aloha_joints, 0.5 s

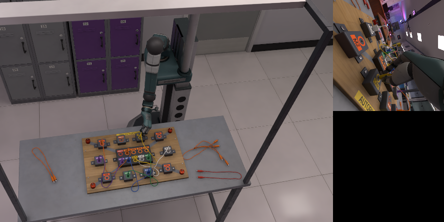R joints -66 47 130 -58 -33, 272 467 68, 48 28 -83, -5 96 29, 0, tips 14 37 125, 21 57 127, 6 45 63. Torso joints 744. Base. Camera 619 1687 1846, -24 -59 -77, -96 25 10
[-1.155, 0.829, 2.273, -1.018, -0.577, 0.00, 0.014, 0.037, 0.125, 0.021, 0.057, 0.127, 0.006, 0.045, 0.063, 0.744, 0.000, 0.000, 0.000]

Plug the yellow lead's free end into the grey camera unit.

[-1.150, 0.848, 2.269, -1.027, -0.577, 0.00, 0.016, 0.054, 0.119, 0.019, 0.040, 0.120, 0.006, 0.045, 0.063, 0.743, 0.000, 0.000, 0.000]
